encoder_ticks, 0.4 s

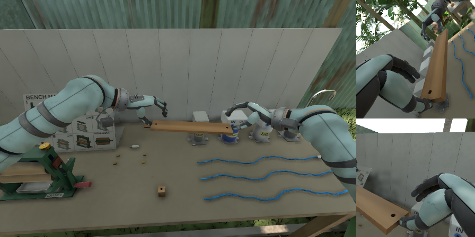R joints 26 57 5 122 94 -64 60, 481 -225 311, 21 73 -65, 92 7 38, 41, tips 12 12 104, 18 66 105, 3 66 105. L joints 71 52 -40 104 109 -60 8, 505 21 315, 16 -38 -91, -33 85 -41, 42, tips 12 -11 104, 18 -66 105, 3 -66 105. Torso joints 274. Base. Camera 131 -20 579, 81 -6 -58, -8 -100 0
2347,2701,2107,3440,3120,1319,2729,41,12,12,104,18,66,105,3,66,105,2858,2643,1590,3231,3290,1362,2144,42,12,-11,104,18,-66,105,3,-66,105,274,0,0,2048

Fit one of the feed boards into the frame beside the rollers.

2347,2696,2104,3450,3101,1323,2748,26,26,19,103,18,66,105,3,66,105,2857,2641,1589,3238,3280,1370,2154,27,21,-31,101,18,-66,105,3,-66,105,274,12,91,2118
